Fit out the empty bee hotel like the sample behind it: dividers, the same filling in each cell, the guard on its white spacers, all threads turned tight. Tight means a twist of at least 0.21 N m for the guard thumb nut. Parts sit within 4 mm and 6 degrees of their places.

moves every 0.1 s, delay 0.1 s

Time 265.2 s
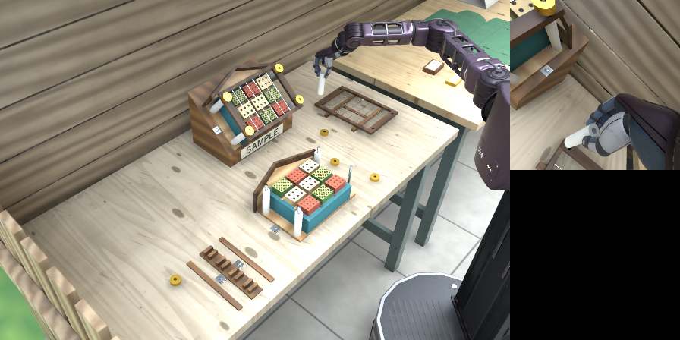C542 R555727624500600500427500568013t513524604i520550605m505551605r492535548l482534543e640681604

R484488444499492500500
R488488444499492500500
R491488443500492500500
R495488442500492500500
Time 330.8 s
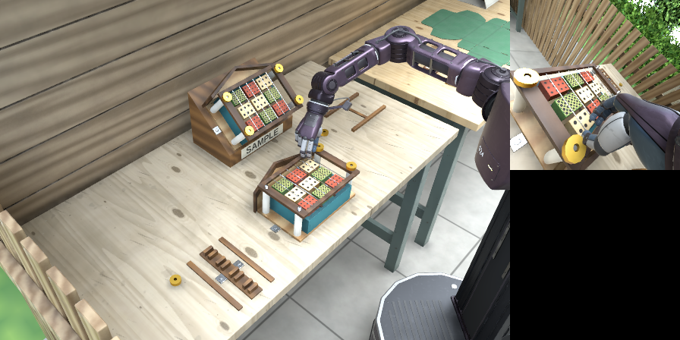C542 R540737534500600500451500413021t519529602i520563605m505563605r491534555l482533549e606679587

R515502502t494477503
R515501497t499477502
R514501491t504481502
R508499487t508490501
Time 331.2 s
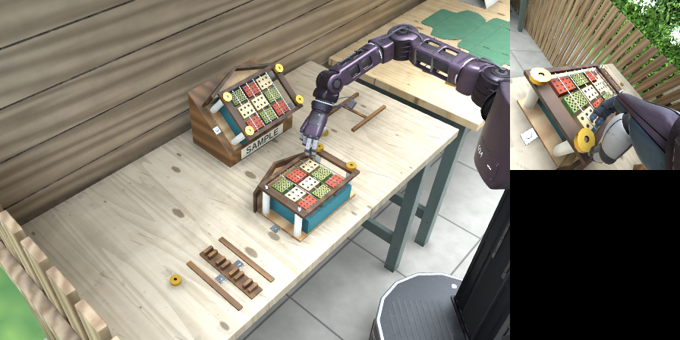C542 R544738536500600501451501413038t499512603i520563605m505563605r491534555l482533549e609679590

R503499485t511498501
R497499486t514504502
R493499487t513509501
R488499491t508512501
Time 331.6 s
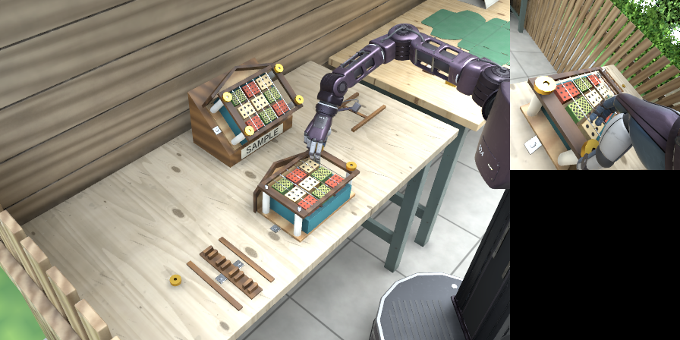C542 R546738533500600501451501413052t510499604i520563605m505563605r491534555l482533549e608678589

R486500496t502516500
R485499503t499517500
R486500510t493518500
R489500514t487517500
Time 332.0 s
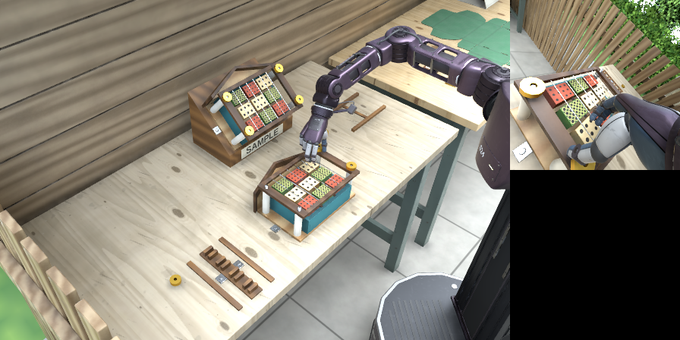C542 R543738531501600501451501413048t526503604i520563605m505563605r491534555l482533549e605679587

R492500517t482515500
R495500518t478512500
R499501517t474508500e508498507
R504501511t471502501
